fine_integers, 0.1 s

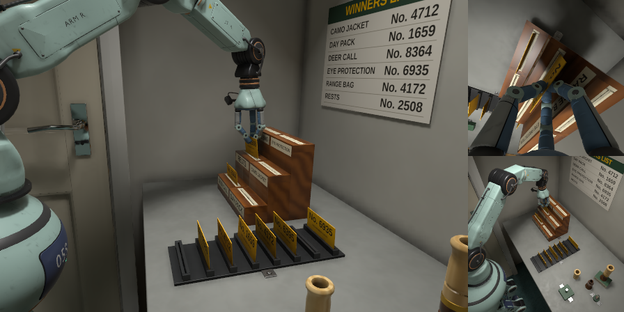R 555 286 177, 5 -4 -100, 100 0 5, 0, tips 0 -8 147, 6 5 146, -6 5 146. Base. Camera 232 -591 364, 28 93 -25, 96 -29 2
55479,28620,17689,21769,21788,183,0,0,-765,14710,560,477,14641,-634,485,14609,0,0,0

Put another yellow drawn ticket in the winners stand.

55559,28805,17389,21767,21784,197,0,0,302,14124,-508,-285,13944,351,-164,14001,-26,10,2
